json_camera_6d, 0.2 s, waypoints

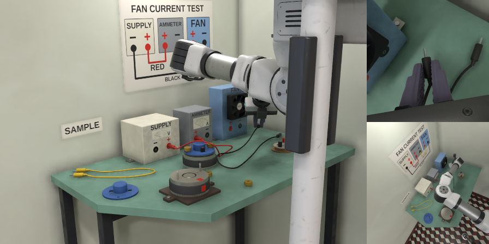R 278 6 1501, 5 65 76, 100 -2 -5, 12. Base. Camera 435, -3 -97 -24
{"arm": {"position": [0.278, 0.006, 1.501], "rotation": [0.020, -0.759, 0.651, 0.999, -0.017, -0.050], "gripper": 0.012}, "base": [0.000, 0.000, 0.000]}

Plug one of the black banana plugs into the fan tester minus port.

{"arm": {"position": [0.267, 0.001, 1.497], "rotation": [-0.200, -0.746, 0.636, 0.974, -0.081, 0.212], "gripper": 0.000}, "base": [0.000, 0.000, 0.000]}
